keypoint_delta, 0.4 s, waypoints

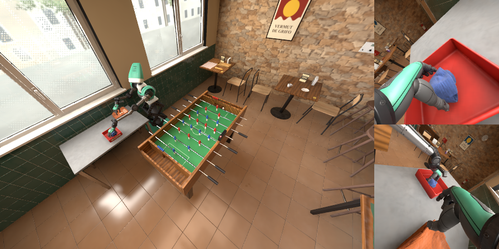R -1155 1281 1443, -3 98 -21, -14 -21 -97, 41, tips 15 8 124, 15 85 126, 6 44 74, -10 40 66, -21 39 59. L -1182 1408 1130, -8 99 -6, 68 10 72, 95, tips 15 9 124, 21 -102 126, 4 -101 125, -12 -102 121, -27 -98 106. Base. Camera 1436, -4 74 67, 100 6 0

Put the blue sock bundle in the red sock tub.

R500500500501501504499499496t500500500i500500500m500500499r500500499l500500500 L499489500504501503497500497t500504499i500496499m500495501r500495500l499493497 B500500500
